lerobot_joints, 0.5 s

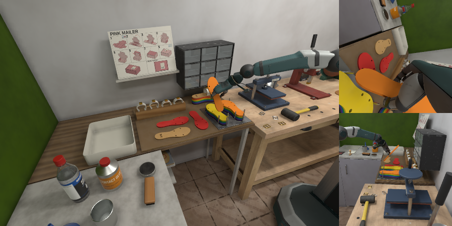R joints 40 61 47 24 -47, 674 -534 1095, -4 -54 -84, 100 -8 0, 27, tips 16 17 124, 15 74 125, 6 45 62. Torso joints 731. Base. Camera 1199 268 1581, -21 -81 -54, -95 29 -6
{"j1.pos": 40.0, "j2.pos": 60.5, "j3.pos": 47.1, "j4.pos": 24.4, "j5.pos": -46.9, "grip.pos": 28, "thumb_x.pos": 15.5, "thumb_y.pos": 17.4, "thumb_z.pos": 123.7, "index_x.pos": 15.2, "index_y.pos": 74.3, "index_z.pos": 125.0, "middle_x.pos": 6.2, "middle_y.pos": 44.8, "middle_z.pos": 62.4, "t1.pos": 731.3, "forward.pos": 0.0, "left.pos": 0.0, "turn_left.pos": 0.0}

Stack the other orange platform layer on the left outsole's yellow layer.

{"j1.pos": 39.9, "j2.pos": 60.9, "j3.pos": 46.5, "j4.pos": 24.7, "j5.pos": -46.9, "grip.pos": 13, "thumb_x.pos": 14.5, "thumb_y.pos": 27.4, "thumb_z.pos": 122.7, "index_x.pos": 16.1, "index_y.pos": 64.5, "index_z.pos": 123.4, "middle_x.pos": 6.2, "middle_y.pos": 44.9, "middle_z.pos": 63.2, "t1.pos": 731.3, "forward.pos": -48.8, "left.pos": 0.0, "turn_left.pos": 0.0}
